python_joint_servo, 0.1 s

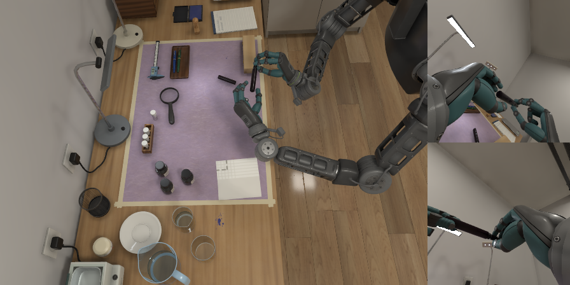R joints 27 15 -68 99 -95 -85 101, 531 -23 254, 98 -19 0, -4 -21 98, 8, tips 16 33 124, 25 54 125, 6 59 124, -10 43 56. L joints 22 25 -19 87 133 -52 -24, 559 82 250, -21 -98 0, -85 19 -49, 36, tips 15 -21 125, 24 -72 126, 6 -72 125, -10 -40 66. Torso joints 375. Base. Camera 624 814 1243, 6 -47 -88, -100 0 -7
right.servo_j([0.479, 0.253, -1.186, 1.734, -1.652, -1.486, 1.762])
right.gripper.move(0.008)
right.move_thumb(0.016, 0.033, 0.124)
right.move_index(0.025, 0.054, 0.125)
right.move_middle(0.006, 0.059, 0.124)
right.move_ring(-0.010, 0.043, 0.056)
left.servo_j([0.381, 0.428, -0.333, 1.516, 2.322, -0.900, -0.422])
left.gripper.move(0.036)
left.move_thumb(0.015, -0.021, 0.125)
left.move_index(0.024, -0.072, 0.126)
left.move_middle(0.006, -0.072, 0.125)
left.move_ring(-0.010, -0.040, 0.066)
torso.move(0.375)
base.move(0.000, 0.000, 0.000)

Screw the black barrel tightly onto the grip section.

right.servo_j([0.480, 0.251, -1.185, 1.734, -1.652, -1.486, 1.762])
right.gripper.move(0.000)
right.move_thumb(0.021, 0.048, 0.119)
right.move_index(0.022, 0.045, 0.122)
right.move_middle(0.006, 0.054, 0.122)
left.servo_j([0.460, 0.679, -0.544, 1.673, 2.239, -0.654, 0.150])
left.move_middle(0.006, -0.072, 0.126)
